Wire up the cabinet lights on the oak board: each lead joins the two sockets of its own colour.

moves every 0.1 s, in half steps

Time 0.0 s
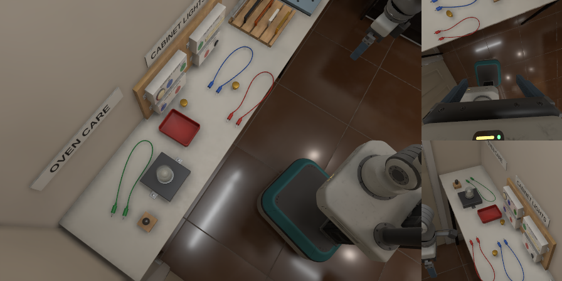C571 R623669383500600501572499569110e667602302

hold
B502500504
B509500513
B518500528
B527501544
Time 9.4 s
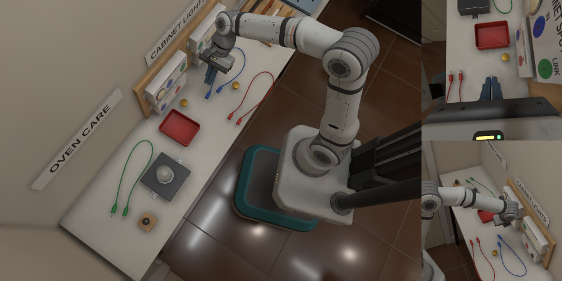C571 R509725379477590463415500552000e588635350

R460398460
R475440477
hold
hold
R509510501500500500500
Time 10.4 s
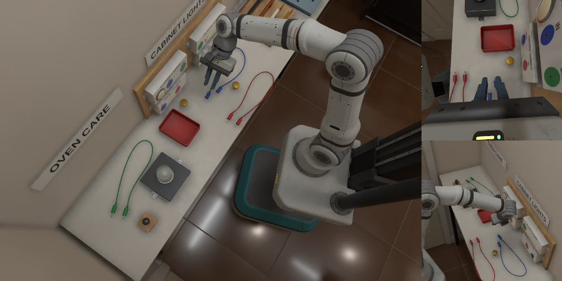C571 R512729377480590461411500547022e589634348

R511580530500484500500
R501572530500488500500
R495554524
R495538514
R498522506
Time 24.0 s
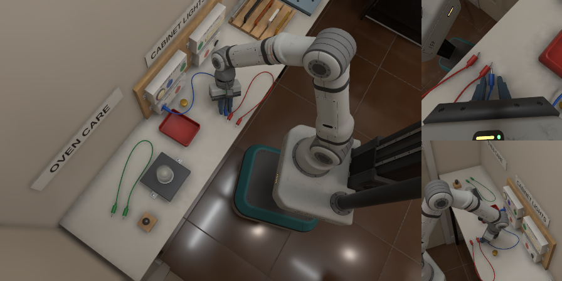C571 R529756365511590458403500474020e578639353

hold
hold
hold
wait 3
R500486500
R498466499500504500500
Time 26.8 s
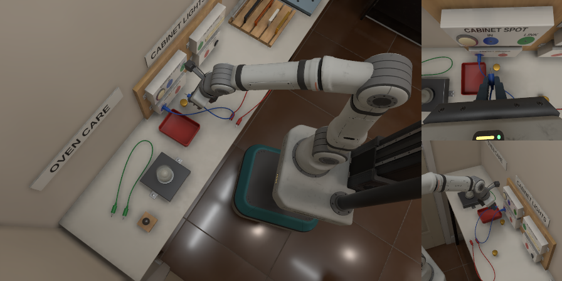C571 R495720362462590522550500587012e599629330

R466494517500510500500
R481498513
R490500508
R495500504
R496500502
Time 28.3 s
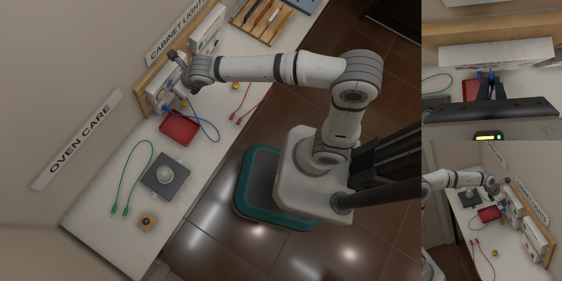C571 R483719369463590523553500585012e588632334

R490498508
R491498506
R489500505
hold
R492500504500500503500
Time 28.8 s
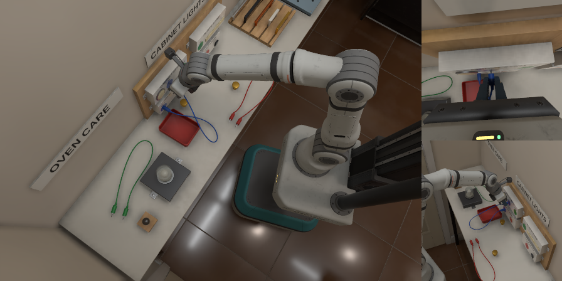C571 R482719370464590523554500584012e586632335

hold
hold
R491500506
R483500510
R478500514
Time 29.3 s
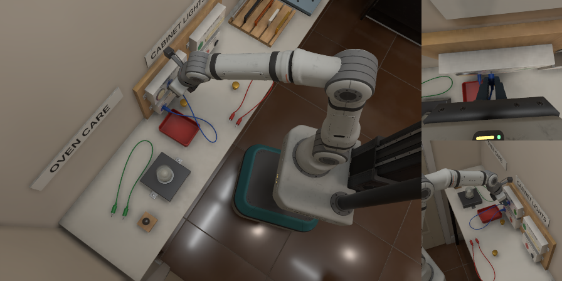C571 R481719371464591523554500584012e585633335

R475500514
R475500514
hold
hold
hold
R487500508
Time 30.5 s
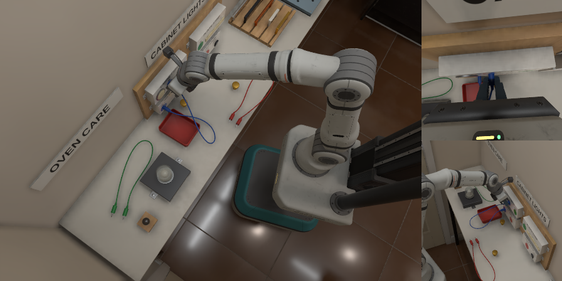C571 R480719371463590523553500585012e585633335

hold
R503498500500500500514
hold
hold
hold
hold
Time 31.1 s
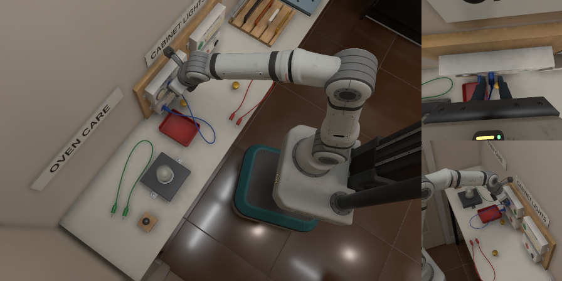C571 R481719371463590523553500585026e585633335

hold
R505492496
R513478492
R528466485500498500500
R547462479500492500500
R561470477500480500500
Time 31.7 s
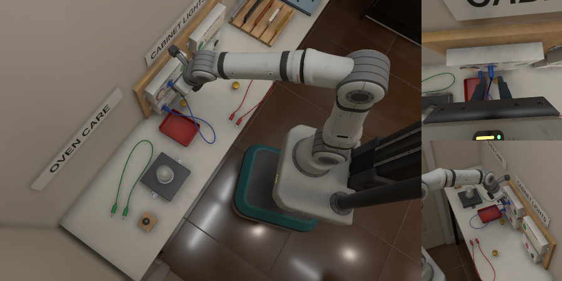C571 R486713368462590522551500586026e593630333

R571486479500462500500
R571504482500450500500
R570514484500446500500
R566520486500444500500
R564524486500444500500
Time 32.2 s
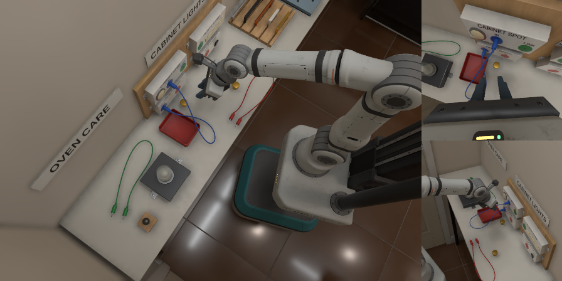C571 R505714363456590505511500599026e610627329

R564526486500444500500
R564526486500442500500
R562528488500442500500
R561530489500442500500
R561532489500442500500
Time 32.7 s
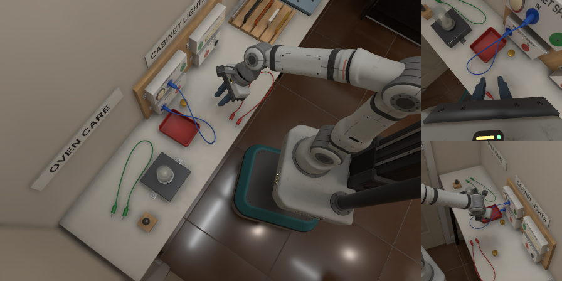C571 R521722360459590482461500592026e615627327

R561532489500444500500
R560536488501444498497
R560540488501442498500
R559548490500450500500
R555560492500462500500
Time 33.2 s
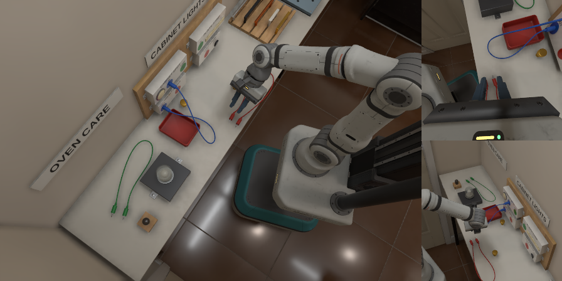C571 R537732357473590465421500562023e612627330

R542562493500478500500
R522554496501490498500
R510538500
R503524500
R500512500
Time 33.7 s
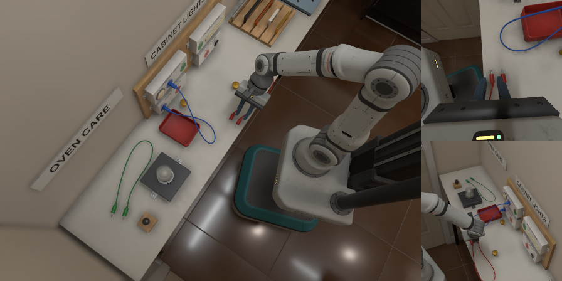C571 R543744356477590463415500553023e607628335

R500506500
hold
R500502500
hold
hold
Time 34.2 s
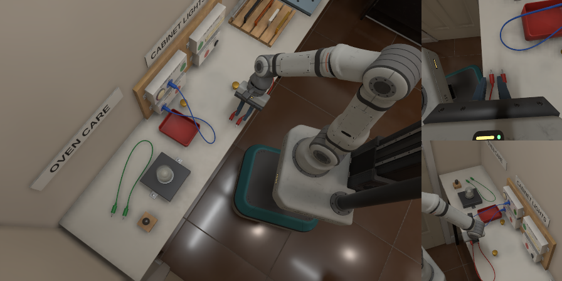C571 R543746356477590463415500553023e606628335

hold
R500516497500498500500
R498532496500496500500
R498542496500496500500
R500542497
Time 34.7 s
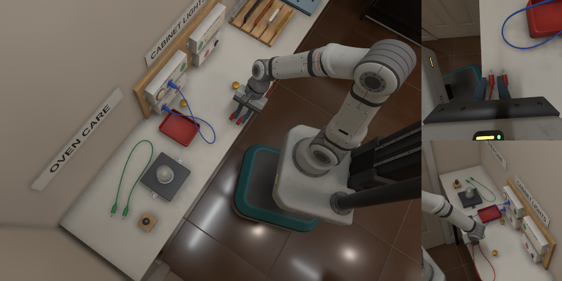C571 R543752355478590462414500551023e602629339

R501534498
R500522500
R500510500
hold
R500504500500498500500
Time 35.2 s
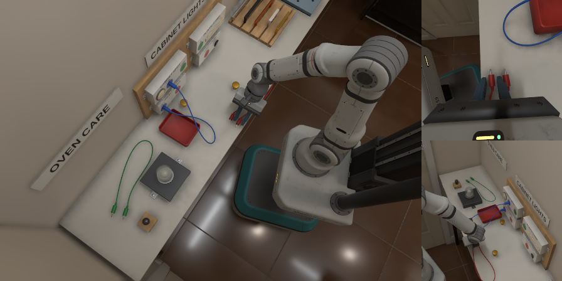C571 R543756355478590462414500551023e599630342

R500504500500498500477
hold
hold
hold
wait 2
R503488495
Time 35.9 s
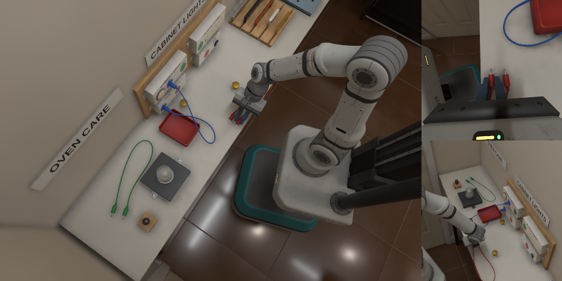C571 R543756355478590462414500550013e599630342

R505470489500502500500
R507442480498508499500
R505424472498516496500
R501418471494532491500
R496422470489548488500
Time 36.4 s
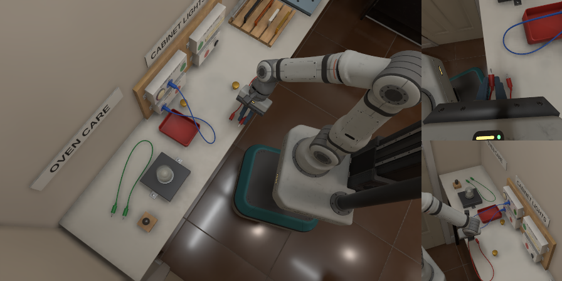C571 R544741350476590464421503561013e613627330

R490428473486558488500
R484432474485560490500
R473436479484560491500
R463440483484560491500
R450448487483560493500
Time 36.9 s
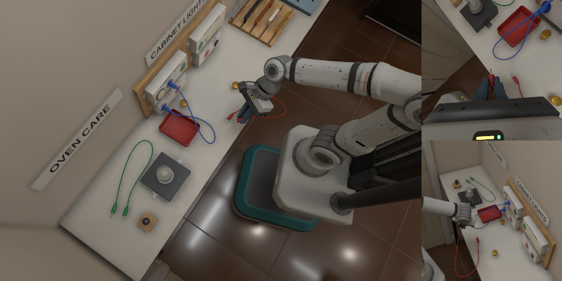C571 R538723344465588468465519592013e627627320

R444456490482560495500
R436464497481560499500
R431472500483560500500
R429480506482560502500
R428488513482560505500
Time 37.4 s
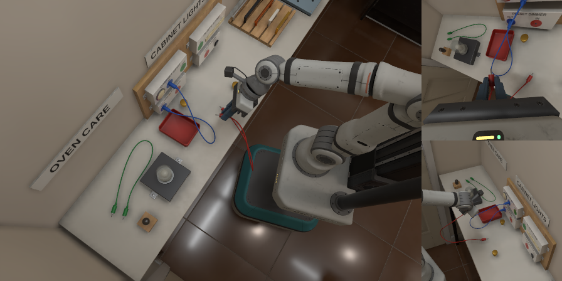C571 R522714343452584477517535592013e626627322

R428496523484558506500
R434506532487550505500
R446520545492534504500
R462534557497520505500
R484554572
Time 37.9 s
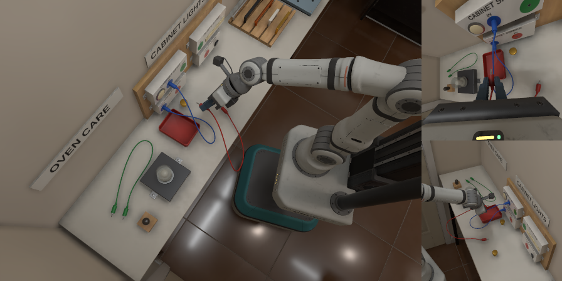C571 R506718353441580489547545576013e615627327

R498570579500502500500
R498580572
R490584559
R477578543
R464566531
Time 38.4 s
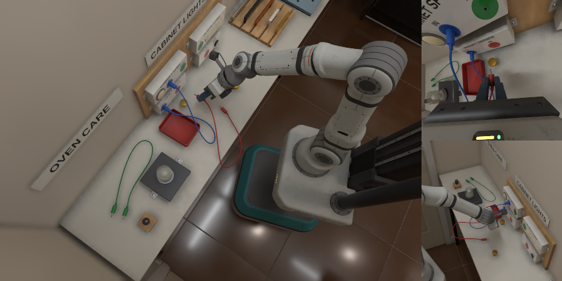C571 R503738370441580489548545575013e596630339

R462546520
R466528513
R477512508
R487504505
R493502503
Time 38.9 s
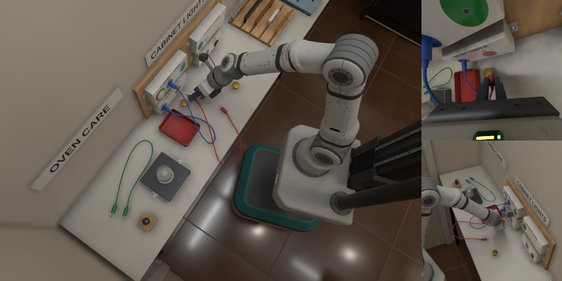C571 R495745373441580489548545575013e586634345

R496500502
hold
R499498502
hold
hold
hold
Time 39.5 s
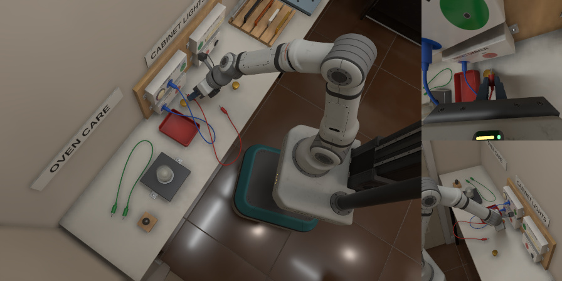C571 R495745374441580489548545575013e586634346

R492500504
R483500510
R476502513
R476500513
R480498511
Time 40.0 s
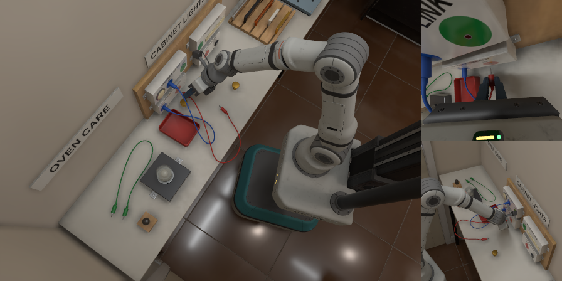C571 R490745376441580489548545575013e583636347

R485498511
R489500509
R490500508
R491500506
R491498506
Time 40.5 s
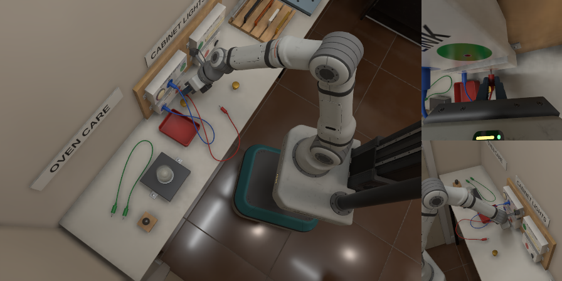C571 R487745378442581489548545575013e580637349

hold
R496496502
hold
hold
R491498506
R483498510
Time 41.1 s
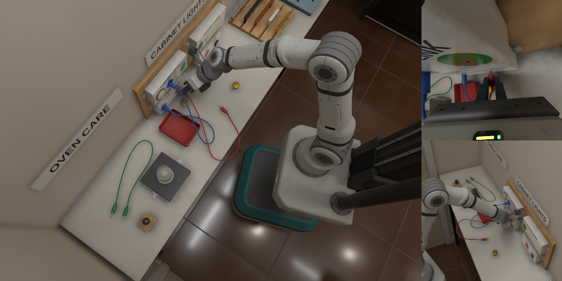C571 R486745379442581489548545575013e580637349

R479498512
R479500512
hold
R486500510502502504500
hold
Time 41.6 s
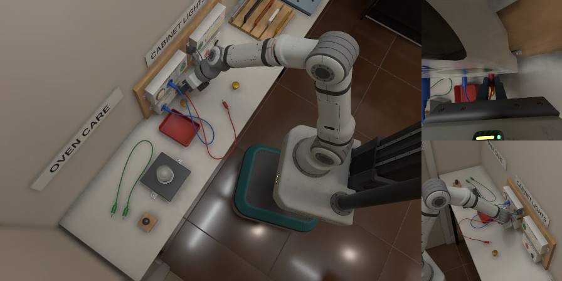C571 R485745380442581488548545575013e578638350

hold
hold
R491500506
R495500504
R499500502
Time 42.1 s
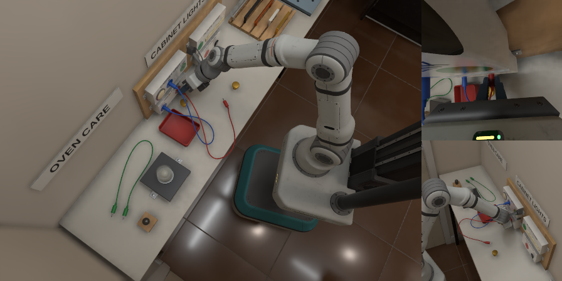C571 R485745380441580489548545575013e579638350

R501500498
hold
hold
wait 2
R504498498
hold
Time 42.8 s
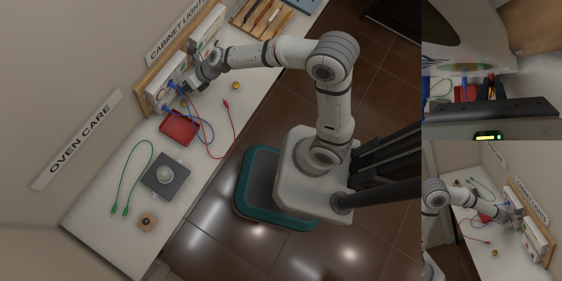C571 R485745380441580490548545575013e579638350

hold
R504498498500500500513
hold
hold
hold
hold
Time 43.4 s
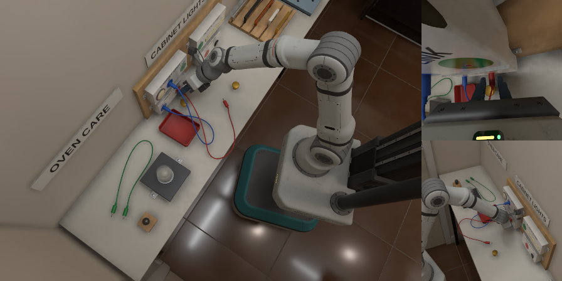C571 R485745379441580490548545575026e579638349

hold
R507492500
R516482502
R533466501501502498500
R553456501505508496500
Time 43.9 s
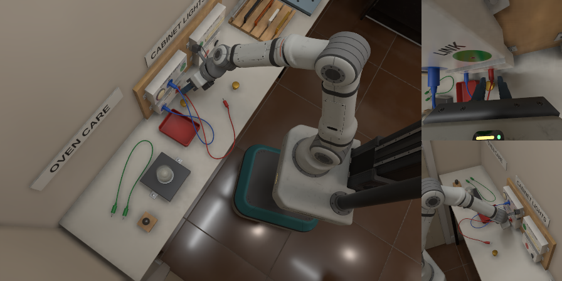C571 R490740380441580491549544575026e583636348

R567456496511514491500
R569464492515522486500
R565476492517526483500
R562486492519528484500
R561490489517528483500
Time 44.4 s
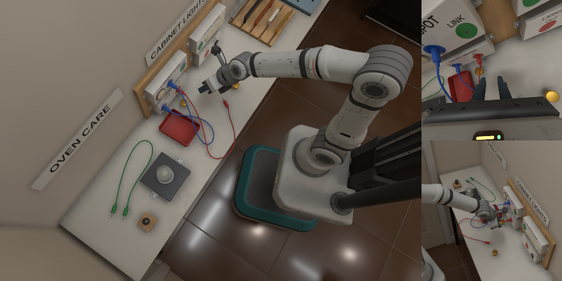C571 R508733378452587515569527568026e600629335

R562494488515528482500
R566500490515528482500
R569506490515528479500
R566514490513528478500
R557528492511524481500
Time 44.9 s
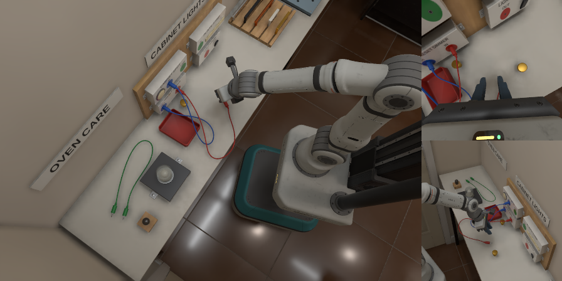C571 R525735375474590535586505550026e609627329

R545540492508518489500
R528544495505510493500
R514538498
R504526498
R501516498
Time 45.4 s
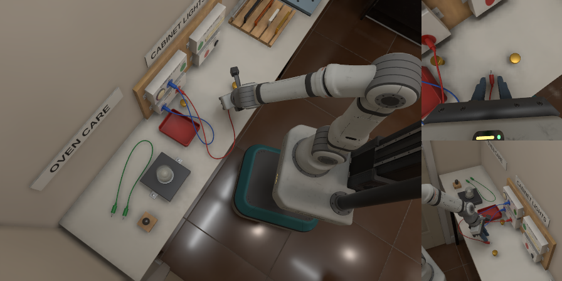C571 R530744374480590539589500545026e605628330

R500508500
hold
R500502500
hold
hold
hold
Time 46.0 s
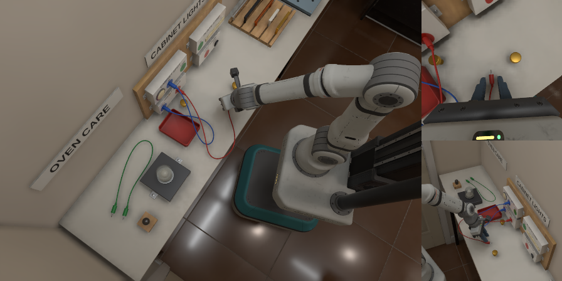C571 R530745374480590539589500545026e604628330

hold
hold
R499500502
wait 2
R500498500
hold
R500500500
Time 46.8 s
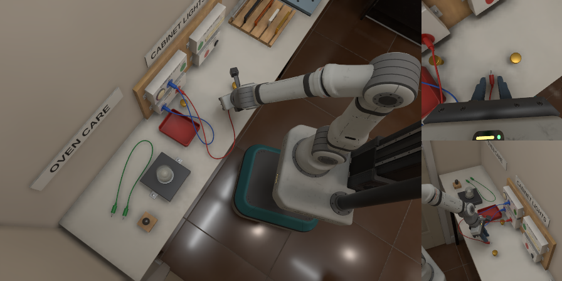C571 R530745374480590539589500545026e604628330

R499512502
R500528503
R500538503
R499540502
R500534500
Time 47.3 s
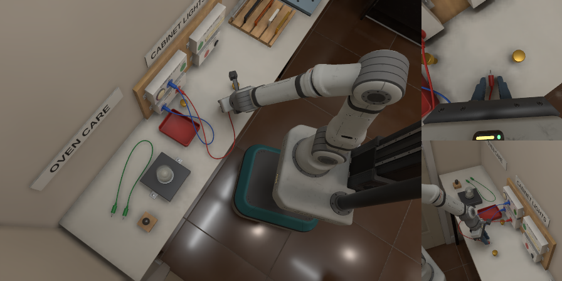C571 R530752374480590539589500545026e598629332

R500526500
R503514500
hold
R500502500
R500502500500498500474
